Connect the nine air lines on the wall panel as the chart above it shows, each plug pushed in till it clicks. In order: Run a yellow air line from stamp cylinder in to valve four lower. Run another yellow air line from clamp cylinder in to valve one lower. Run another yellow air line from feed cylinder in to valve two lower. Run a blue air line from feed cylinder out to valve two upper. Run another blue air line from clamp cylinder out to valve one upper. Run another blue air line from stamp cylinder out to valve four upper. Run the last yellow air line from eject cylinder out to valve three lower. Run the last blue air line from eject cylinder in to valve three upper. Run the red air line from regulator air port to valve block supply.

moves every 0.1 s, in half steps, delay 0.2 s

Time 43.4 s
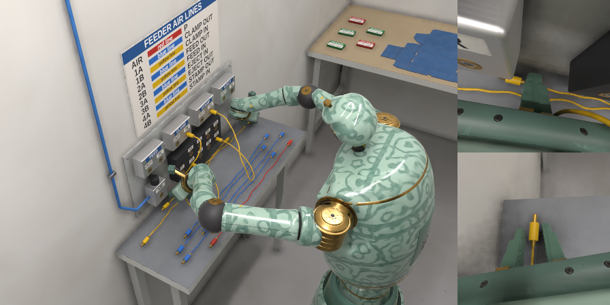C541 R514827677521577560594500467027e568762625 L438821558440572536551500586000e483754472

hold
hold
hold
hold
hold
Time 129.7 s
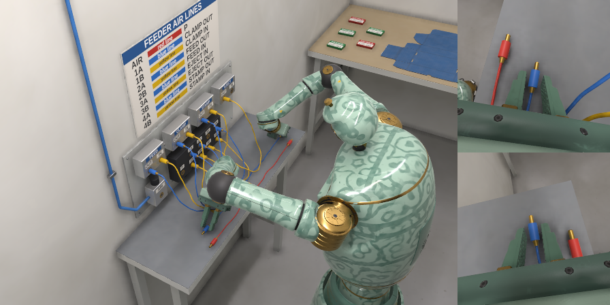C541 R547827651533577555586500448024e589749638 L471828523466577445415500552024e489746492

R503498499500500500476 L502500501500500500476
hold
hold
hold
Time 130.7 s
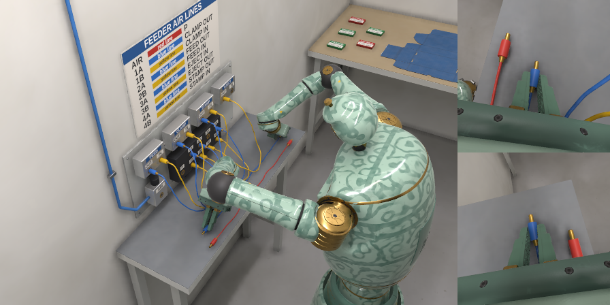C541 R547826651533577555586500449013e589748638 L471827523466577445415500553013e489745491

R578462448500478500500e564466513 L578456458500522500500
R580472446500474500500e563472511 L579470459498526499500
R555460460496470498500e564472507 L557460478502530496500e504480491
R522442479490466498500 L532442500504532491500e508456464
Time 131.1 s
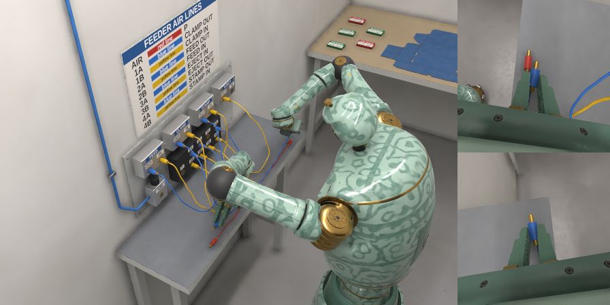C541 R558816643526577558591500459013e601740641 L483816517460577451422499563013e489734484

R493428495486466498500 L509426521507534488500
R480420502485466500500 L498418532507536488500
R474420506487464501500 L492418536507536488500
R469418507487464501500e549488496 L489418537507534488500
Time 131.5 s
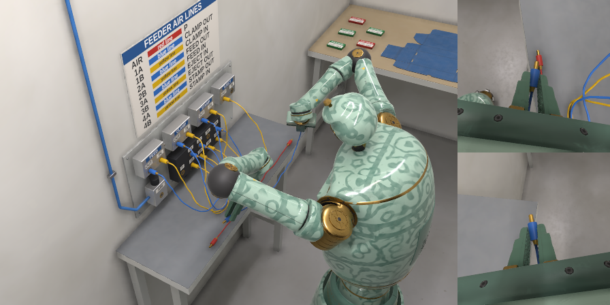C541 R564805638512581558598499483013e615734642 L491804516454581464439501579013e491725477

R469418507487464501500e540498497 L491418537507534488500
R470422505487464499500e529496497 L493420543506536490500
R462428502491464501500e512498498 L498428558506538492500
R451434499495464502500e498494499 L503438572506538496500
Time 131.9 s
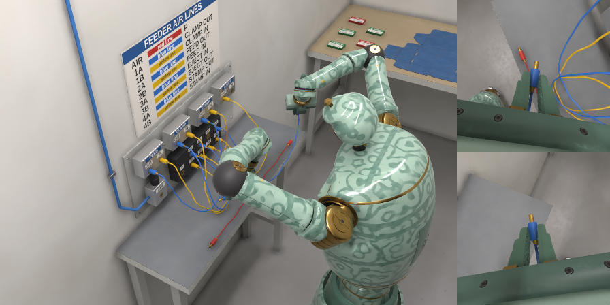C541 R558787639496586550600499509013e626730641 L489787524454587480462501592013e495715469

R443448496500462504500 L507452589504536502500
R436458493505462504500 L510462601502536505500
R432466492507464505500 L514470609503536508500
R431470489508466507500 L517474613503534508500
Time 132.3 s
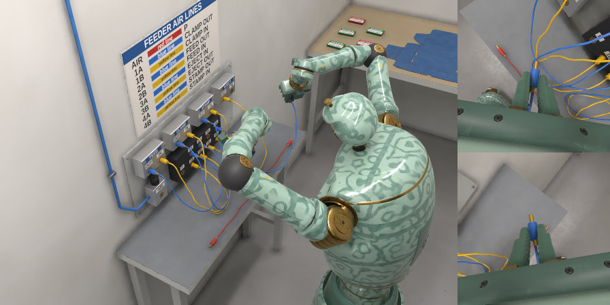C541 R549773639483588544593500536013e626729640 L490773539454589495488499599013e499711472

R432470487508466507500 L517476613503534510500
R432470487508466507500 L517478613503534510500
R431470489510466508500 L517480613503536510500
R430474491510464508500 L511490610503534510500
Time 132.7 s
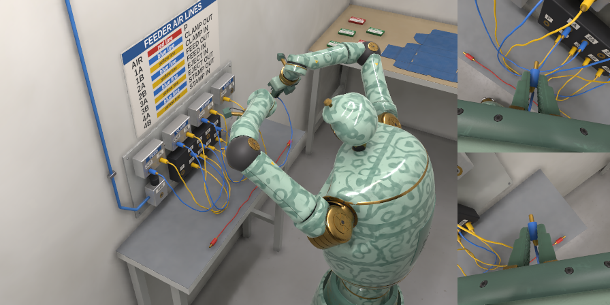C541 R534766637468585542581501559013e619726639 L493768563449586508514499599013e504710488

R434482499508468507500e474498496 L493516601504532510500
R439494507506472507500e477500497 L474548589506528511500
R449506514506478507500e481512503 L457574567506522511500
R460514518504486506500 L451586545507514509500
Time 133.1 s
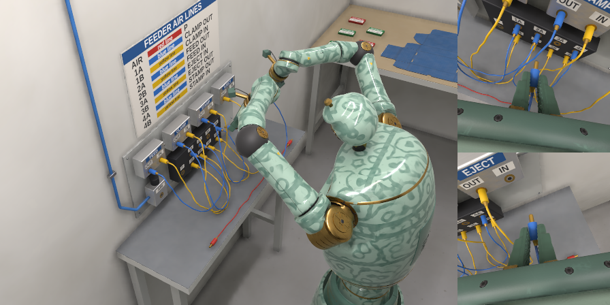C541 R519761635454580538564500577013e612725638 L494766586448582522538500592013e509714503

R466518521502490505500 L455586536505510509500
R466520521503492503500 L460580533504508506500
R470520520501496503500 L471566529
R476518516 L482548523
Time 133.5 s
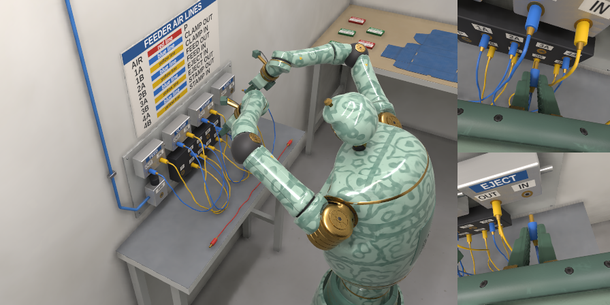C541 R509763639447578534553500585013e608728639 L485783598446578531550500587013e506727510

R486510507 L494526510
L499508502
hold
hold
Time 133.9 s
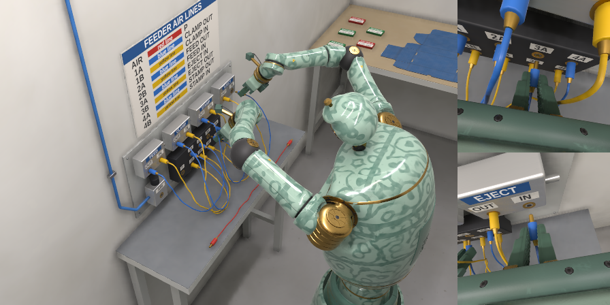C541 R504767642445577533552500586013e605730639 L481793603445577533551500586013e505735514

hold
hold
R494498504502500501500 L495502502501500503500
R487498510 L489504506
R485500511 L487504510
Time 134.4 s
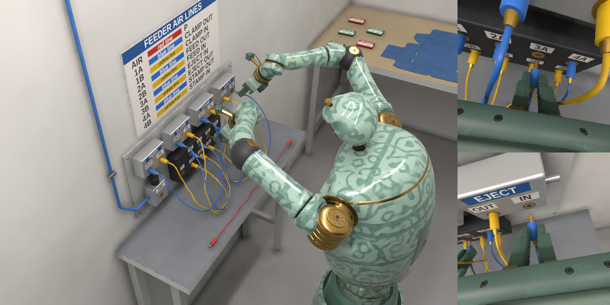C541 R504767642445577533552500586013e605730639 L481793603445577533551499586013e505735514

R486498507 L488500508
R486498507501500503500 L486498507502502501500
R486498507 L486498507
L489500506
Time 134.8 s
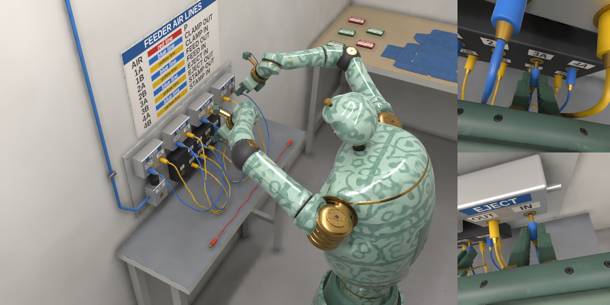C541 R501767644445577534552500586013e602730638 L478794605445576533551500586013e506737515

hold
hold
hold
R491500507501500503500 L490500504501500503500
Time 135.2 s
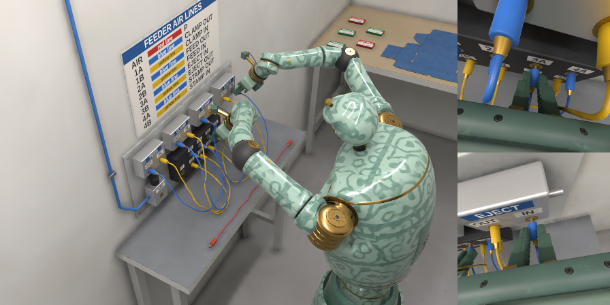C541 R499767645445576534552500586013e601731638 L477794606445576534552499585013e506738516

R485500511503500503500 L484500508
R481500514503500503500 L478502512503500503500
R479500515502500505500 L474502515502500505500
R479500513 L477502514
R485500511 L480502511
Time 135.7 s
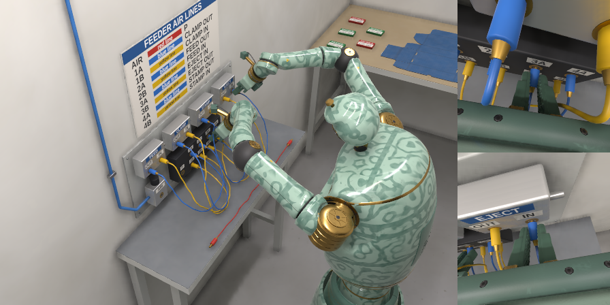C541 R498767646444576534552500586013e599731638 L476794607444575534552499586013e506739516

hold
hold
R493500506502500501500 L490500504502502501500
R499498502501500498511 L497500501501502498511
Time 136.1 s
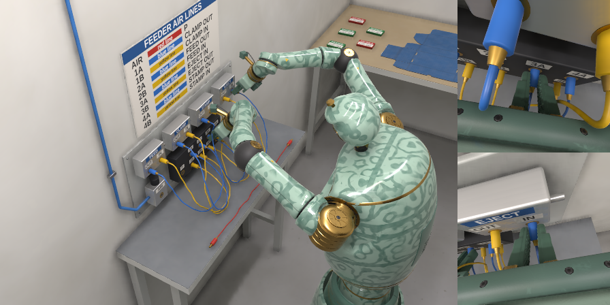C541 R497767646444576534552500586013e599731637 L475794607443575534551500586013e507739517

L498498499499500497500
R500500500500500500500
L503496499
R506496496 L505496498
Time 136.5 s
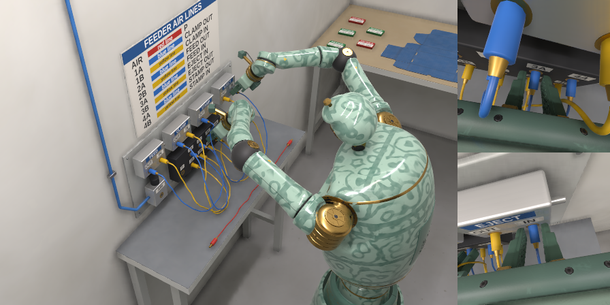C541 R497767647445576534552500586024e599731637 L474794607445576534552500586024e506739517

R517490490 L520486489e494488489
R534480481500504500500 L536470476500498500500
R560476470497514497500 L552444463499492497500
R579478465494522493500 L563426457496486494500
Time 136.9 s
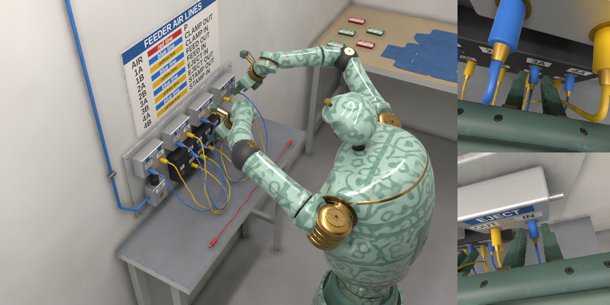C541 R499766645445576534552500585024e600730638 L477792606444576534552500586024e506738516

R581488471493530491500 L565418451497482492500
R576500479495534491500 L563420446497480492500
R562516486496534494500 L550434430495474491500
R552526495497536497500 L535454410495468491500
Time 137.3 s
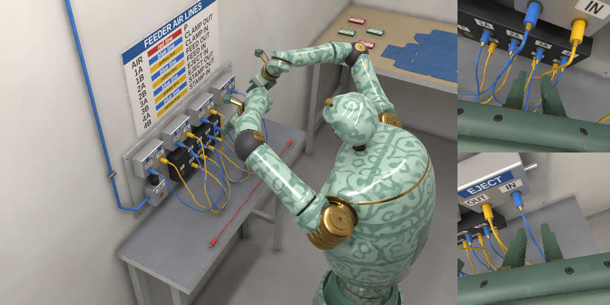C541 R515763639455580540566500575024e608726638 L490777596444578527542499591024e508724511

R545532501499536497500 L508486395498464495500
R543532500499536497500 L485514388497462497500
R541534500498536499500 L473530385497462497500e465496443
R543534500498534499500 L473534387499460497500e464502440
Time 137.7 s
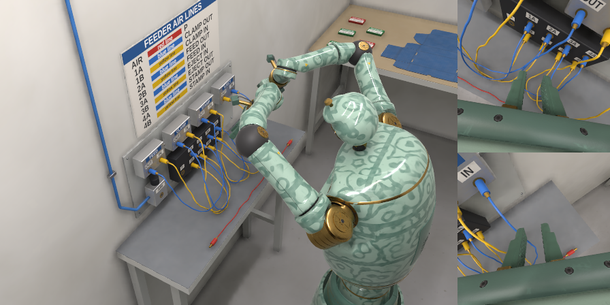C541 R526768638467581548583500556024e611724637 L495770577443581513520499598024e509713502

R543534500498534499500 L473536387499460497500
R543532500499536497500 L473536387499462497500
R544534498499536497500 L473536387499462497500
R543538496501534498500 L473538387497462497500
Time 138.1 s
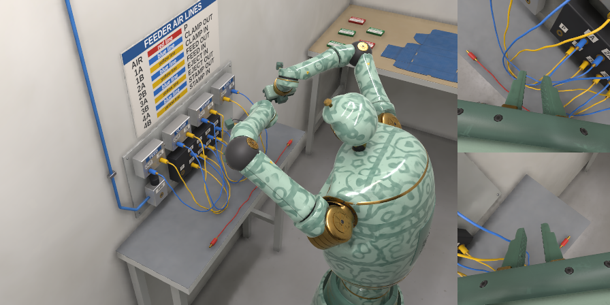C541 R535776639481582554595501532024e611725638 L489777553443582497493499600024e502712489

R540544497503534499500 L479542394497460497500
R536552495503534499500 L484548403498458499500
R533558494503536499500 L489556416496458500500
R532562491503534497500 L495564429495460502500
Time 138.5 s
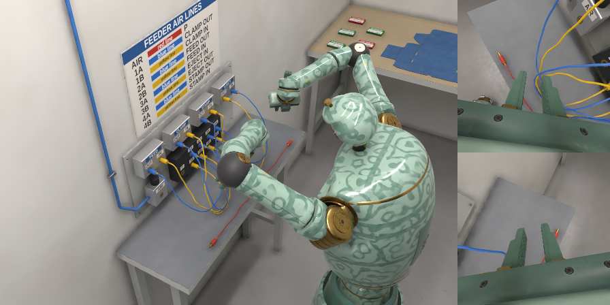C541 R543785638496582557600500507024e610726638 L483786531447583481466499594024e497714476

R532566491505534498500 L502568442494462504500
R530568491507534499500 L506570448494462504500
R531568489505534498500 L506572453496460505500
R531568489504534500500 L506572455496460505500
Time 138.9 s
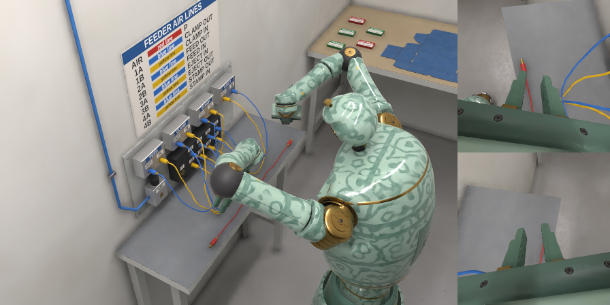C541 R550799637512580559598499481024e604731639 L483800516453581464440501580024e492721473

R527566492504534500500 L501570460494462504500
R519560495504532500500 L492562471494464504500e480558507
R498540504504522500500 L477540493497474503500e487544510
R480520511503514499500 L467518512499486502500
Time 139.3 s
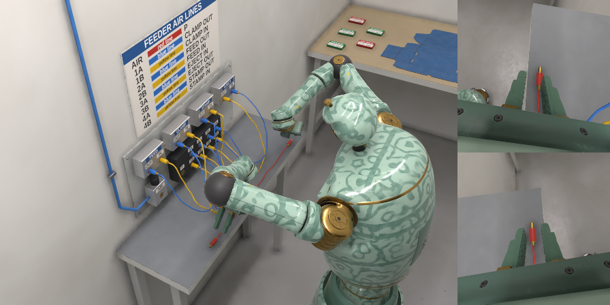C541 R556814635528578557590499456024e596739639 L483815507463578449420501559024e488731476

R483504510 L477504514
R494500504500502500500
hold
L501498498
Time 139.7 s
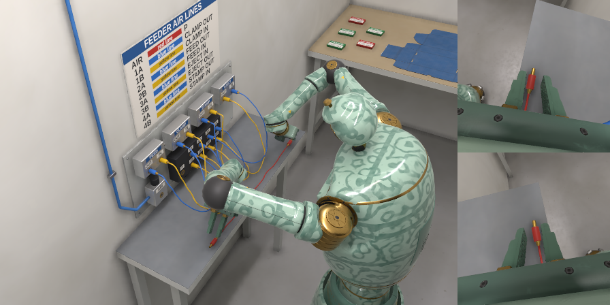C541 R553818637534576555585500448024e591744638 L478819509467577445414500551024e486737478

R500502500 L500502500
R502514501 L502514501
R504528500 L502528501
R503534499 L500534500
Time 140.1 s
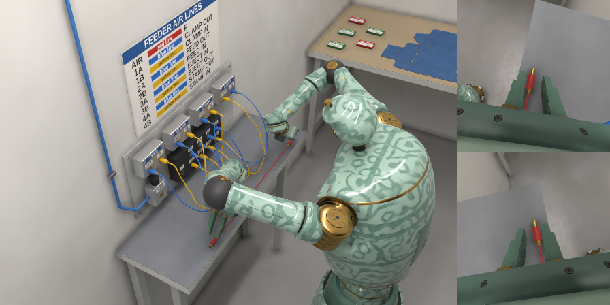C541 R553819637534576555585500448024e591744638 L478820509467577445414500551024e486737478

R502530501 L500532500
R502524501 L503524499
R503520499 L503518499
L500510500
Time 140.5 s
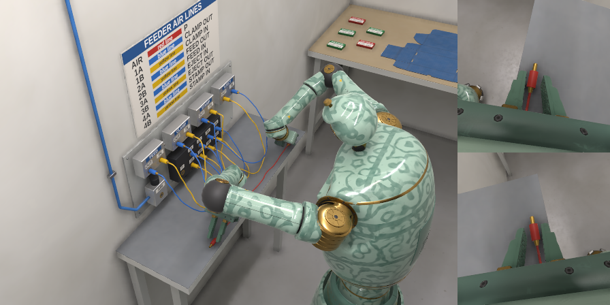C541 R553825637534576555585500448024e590748638 L478827509467577445414500551024e486742480

R500502500
hold
hold
R501500498500500500476 L503500499500500500476
hold
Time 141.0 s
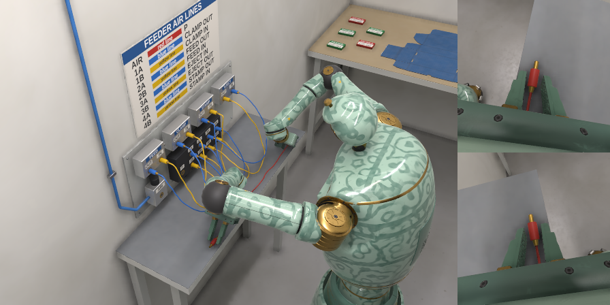C541 R553827637534576555585500448024e589750638 L478829509467577445414500552024e485744480

hold
hold
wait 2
R506478496500498500500 L506478496500502500500
R513458490500496500500 L514454493501506498500
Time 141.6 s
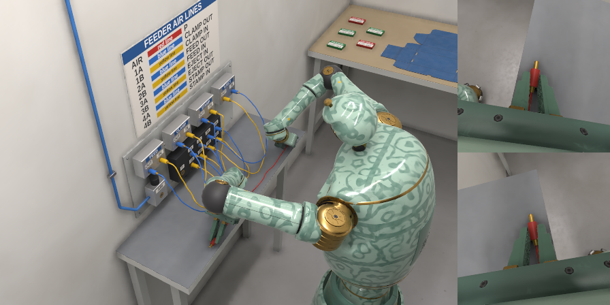C541 R553828637534576555585500448013e589750638 L478829509467577445414500552013e485744480

R528444479500486500500 L529438486500514500500
R541444469500476500500 L543436479500522500500
R538448466497470501500 L541444480502530501500
R524454469496466500500 L527452487503534497500
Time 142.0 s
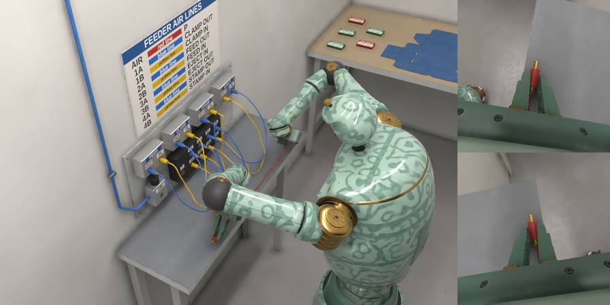C541 R556820635531576557588500453013e593744639 L481821507464577447417500556013e486737477

R495444474491466501500 L503446497505534493500
R472430480488466502500 L485432505508534490500
R458422481488466504500e531468498 L477422508510534491500
R458422481486466503500e533472498 L475420509510536491500
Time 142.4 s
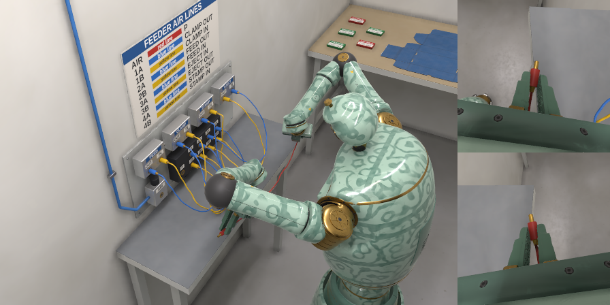C541 R561809628515579560597500476013e601736640 L486809505454579459433500574013e489727469

R457422483486466503500 L477420510509536489500
R456422480485466505500 L477422510509534489500
R452424474487466505500 L477424510510534491500
R448428468488466504500 L476426512509534493500
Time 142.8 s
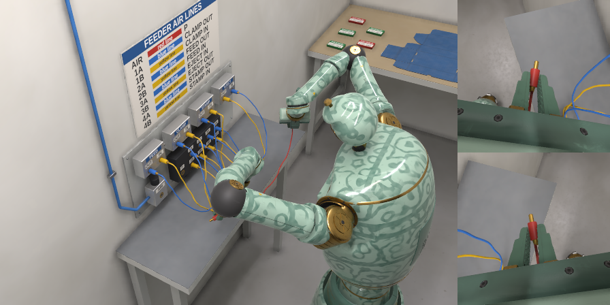C541 R552792624499585553600501501013e607728639 L481792507453585477455499589013e494718453

R436438455491466505500 L474436515509534495500
R425452441495468507500 L473450519507532499500e502514468
R420468431500472506500 L475466520506528502500e492522482
R418478425501476507500 L476480521505524504500e494516489
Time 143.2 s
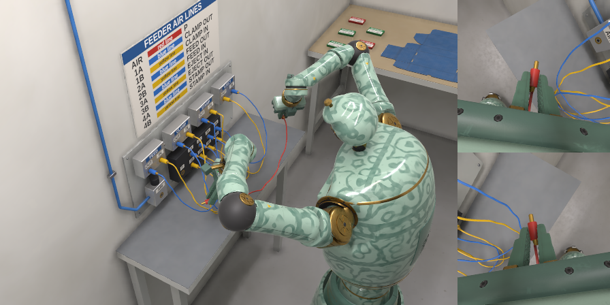C541 R540777617484589543596505526013e607723636 L476777510455589495478494597013e499716440

R419484424501478507500 L478484521506522507500e497510492
R419486424501478507500 L480484522504522506500e498508495
R419486424501476507500 L481482520504522506500
R419486424503476508500 L481484520506522507500
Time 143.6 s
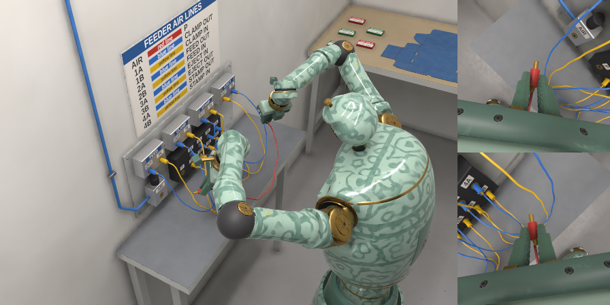C541 R523771601472588539589508544013e592719628 L471771514453588507497491600013e498719437

R419484424503478508500 L480484522506522507500
R419484424501478507500 L481484520504522506500
R419486424501478507500 L481482520504522506500
R419486424503478508500 L482484523504522506500
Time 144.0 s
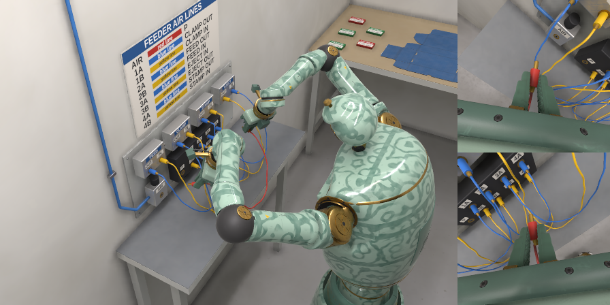C541 R506768585462586536580511559013e577717617 L466768519451585518514488598013e497721436

R419488424503478510500 L480486522506522507500
R417496427503478510500 L478492523507522505500
R419522443503478510500 L472520525506520507500
R422548464503480510500e456552471 L464550529506518507500
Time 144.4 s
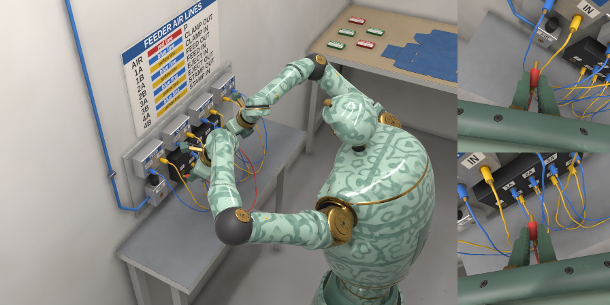C541 R488765568453583530569513571013e565718603 L462765524451583528531486594013e496723436

R436574493503486510500e463566496 L461576527506514507500
R449590514503490510500 L460590525506510507500
R459596522503492510500 L462598523506508507500
R462596523501492507500 L463598522506506507500
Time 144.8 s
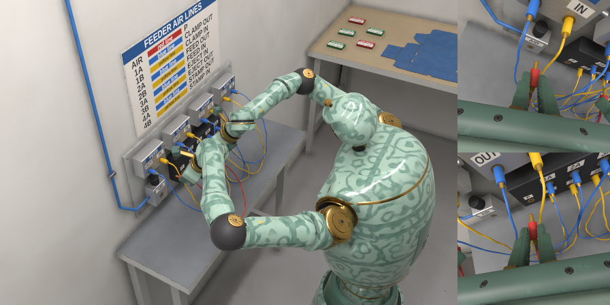C541 R472774560445580525558515580013e555727596 L454774529453580538544484588013e493730437

R461590521502494505500 L463590522505506504500
R462580515502496505500 L468580519503504503500
R468562509 L474562515
R476544505 L482542512
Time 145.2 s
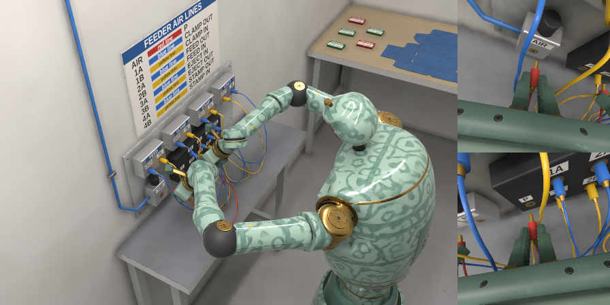C541 R463793564440576522552517584013e551741597 L446795535452576543549483585013e488740440

R486524503 L491520507
L497506501
R502500501
hold
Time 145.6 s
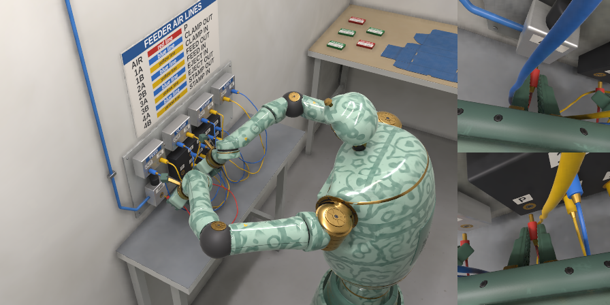C541 R457804565438576522551517584013e549749595 L442805537452576544550483585013e486746444

hold
hold
L503500503500504500500
R500498500 L502502505
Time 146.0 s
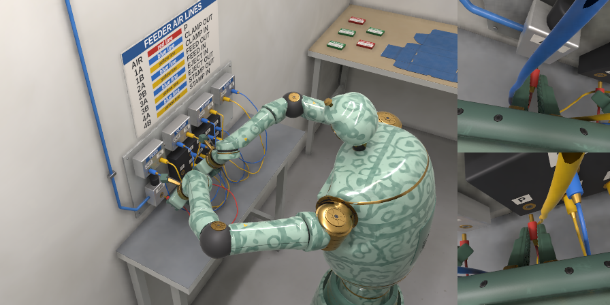C541 R457804565438575522551517584013e549749595 L442805537452576544550483585013e486746444

R494500504 L495502507
R488500508 L489500506501502498500
R487500510499498502500 L486500507
R486500507 L488498508
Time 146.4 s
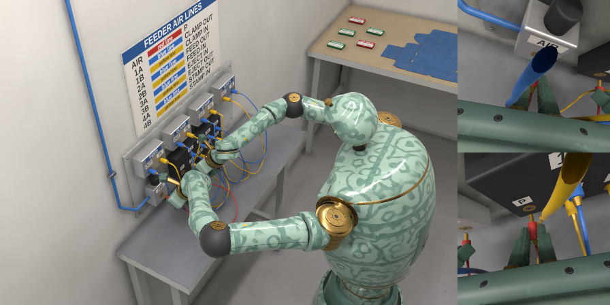C541 R456804566438575522551517584013e549749594 L441806538453576545552482584013e485746445

R486500507 L485498509
R488498508 L486500507501498503500
R489500506502500501500 L491500507
R493500506
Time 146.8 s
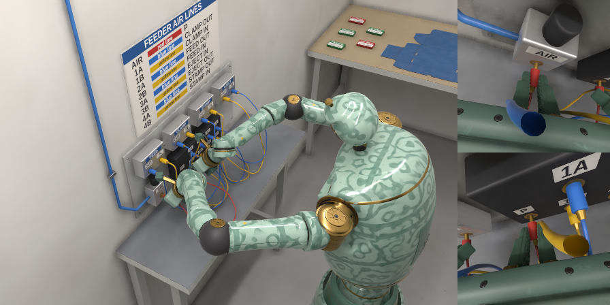C541 R454804567438575522550518585013e548751593 L438806540453576545552482583013e485746447

hold
hold
R491500507501502503500 L491500505
R483502510 L484500508501500503500
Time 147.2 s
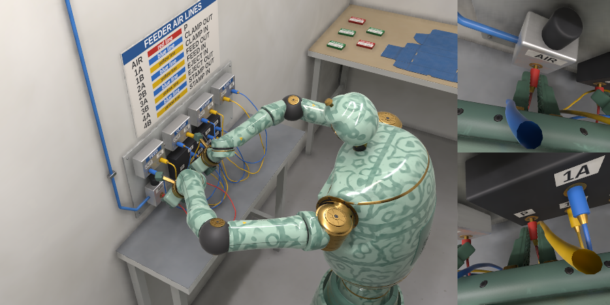C541 R453804568438575522550517585013e548751593 L437806540452575545552482584013e485747448

R477502514502500505500 L479500513502500505500
R474502515 L477502514
R476502516502500505500 L480502511503500503500
hold
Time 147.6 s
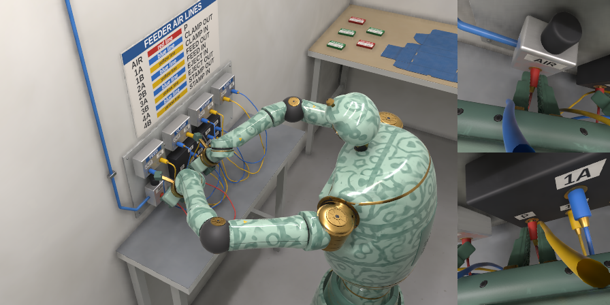C541 R452804568437574523551517584013e548752592 L436806541452575545552483584013e484747449

hold
hold
R491500507501500503500 L491500507502500501500
R497500503498498499511 L497498503499502497511
R499500502 L499498502
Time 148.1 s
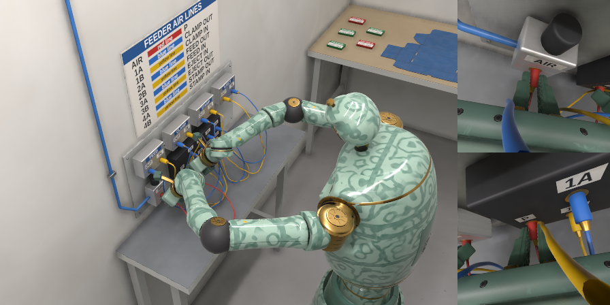C541 R451804569437574523551517584013e547752591 L436806541452575546552482584013e484747449

R499500502500500500500
hold
R503496499 L502498496
R518488492 L507496494
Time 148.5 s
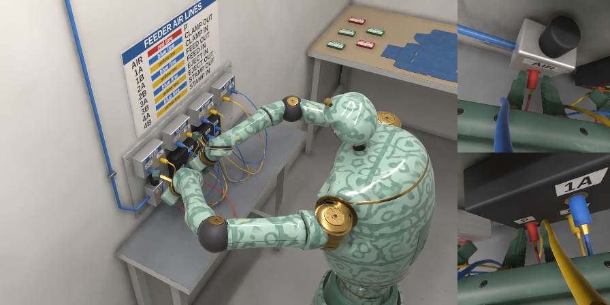C541 R451804569438575522551517584024e548751592 L436806542453576546552482583024e484747449

R537474485 L515488489
R551448476499502497500e512460522 L525478482500498500500
R560428470500504494500e514442512 L532472479
R563418467501504492500e517432505 L533462477498498499500
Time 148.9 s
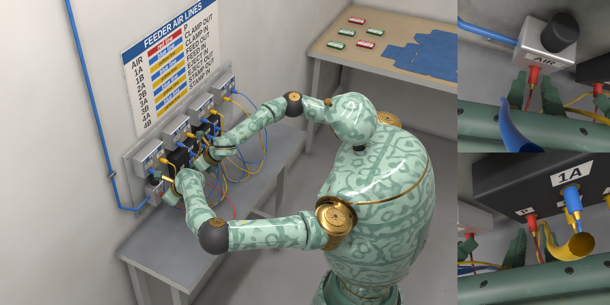C541 R456800567438575522551517584024e549748594 L438804540453576546552482583024e485746447

R563416467501504492500 L533452477496498498500
R566416475501504492500 L533448477496498498500
R571420484501502492503 L532450479496498498500
R579432508501500492500 L532448479494498498500
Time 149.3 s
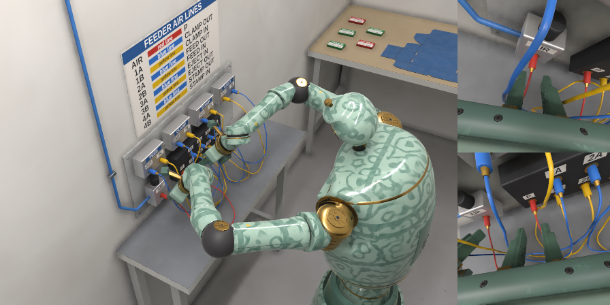C541 R469783560442578524554514583024e553735596 L444795535453576544551483585024e487742442

R583446534502498494500 L535448478494498498500e516468483
R584464558503496497500 L534448479496498498500e518466483
R582476568505494498503 L533450477496498498500
R581480572505494498500 L532450474496498498500
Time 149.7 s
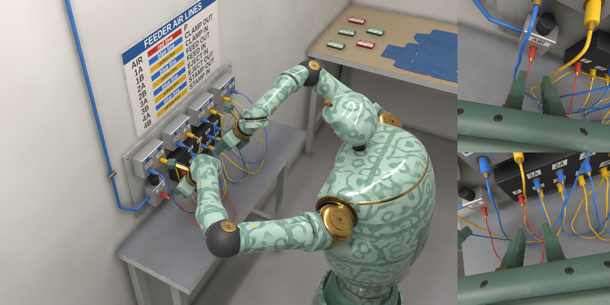C541 R486770564445580525554511584027e562722603 L451784530453578540549485586024e490736437

R580480574504496500500 L533452472496500500503
R580480574504496500500 L533454468495502502500
R580482574503494497504 L533456466497504503503
R580482574503494497500 L533460462497506503500
